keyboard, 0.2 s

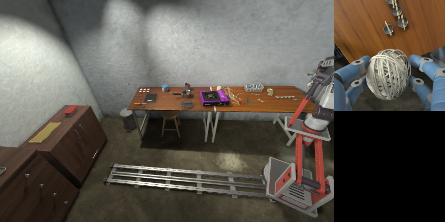R 1643 979 1519, -1 100 0, 53 1 85, 59, tips 18 -36 147, 18 40 147, -18 30 146, -18 -38 146. Base. Camera 1213, -5 63 78, 100 8 0

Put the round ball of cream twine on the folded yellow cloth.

> x15 B -9 17 1.2
